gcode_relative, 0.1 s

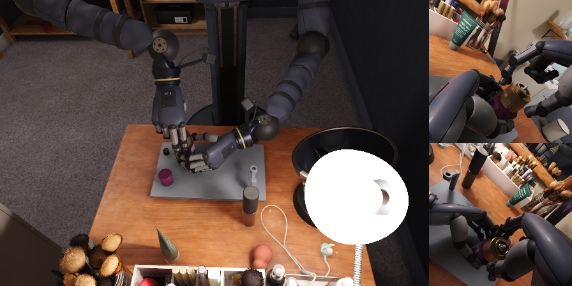R 509 -182 113, 0 -1 -100, 100 -2 0, 49, tips 15 15 124, 24 78 126, 7 78 125, -10 40 64, -21 38 57. L 511 -179 71, -40 -89 -23, -91 41 0, 46, tips 16 -15 125, 21 -76 125, 5 -76 125, -12 -76 122, -27 -71 109. Camera 991 -106 674, -63 1 -78, 8 100 -5

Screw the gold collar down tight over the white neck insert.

T1 G91 G1 X0.0 Y0.0 Z0.0 A0.0 B-0.1 C9.3 S48.8
T1 M100 (ring) 0.0 0.1 1.1
T1 M100 (little) -0.4 0.1 1.3
T2 G91 G1 X0.0 Y0.0 Z0.0 A0.0 B0.0 C0.0 S31.4
